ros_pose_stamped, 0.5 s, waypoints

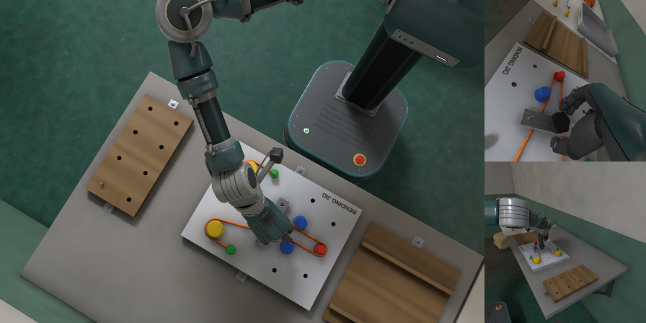R 532 -74 72, 1 -1 -100, 25 97 -1, 45, tips 15 17 125, 23 77 126, 6 77 125, -10 40 66, -21 39 60. Base. Camera 622 -97 1184, -16 -9 -98, -50 87 0
pose: {position: {x: 0.5317, y: -0.0742, z: 0.0716}, orientation: {x: 0.128, y: 0.992, z: -0.007, w: 0.004}}
gripper: {position: 0.0450}
thumb: {thumb_x: 0.0153, thumb_y: 0.0168, thumb_z: 0.1246}
index: {index_x: 0.0234, index_y: 0.0767, index_z: 0.1258}
middle: {middle_x: 0.0064, middle_y: 0.0770, middle_z: 0.1252}
ring: {ring_x: -0.0097, ring_y: 0.0401, ring_z: 0.0658}
little: {little_x: -0.0213, little_y: 0.0387, little_z: 0.0597}
base: {forward: 0.0000, left: 0.0000, turn_left: 0.000}

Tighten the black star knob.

pose: {position: {x: 0.5310, y: -0.0738, z: 0.0691}, orientation: {x: -0.371, y: 0.928, z: -0.006, w: 0.002}}
thumb: {thumb_x: 0.0153, thumb_y: 0.0171, thumb_z: 0.1246}
index: {index_x: 0.0233, index_y: 0.0767, index_z: 0.1258}
middle: {middle_x: 0.0063, middle_y: 0.0777, middle_z: 0.1252}
little: {little_x: -0.0206, little_y: 0.0388, little_z: 0.0592}
